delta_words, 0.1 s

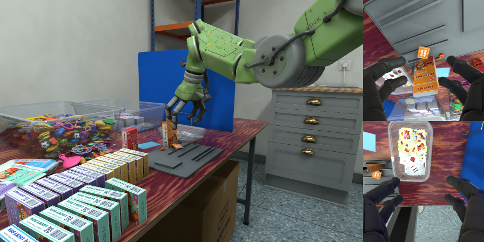R 68 69 962, 0 100 0, 52 1 85, 78, tips 18 -47 147, 18 47 147, -18 47 147, -18 -47 146. L 8 158 752, -18 95 25, -81 0 -59, 67, tips 19 46 146, 18 -36 138, -18 -36 138, -18 34 136. Base. Camera 269, 0 20 98, 100 -1 0

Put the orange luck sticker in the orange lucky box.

R right 0 tipaway 0 open 1t500500500i500500500m500500500r500500500 L left 1 down 19 away 2 tipnear 8 tipright 6 close 16t500491491i500507493m500507493r500493494 B500500500
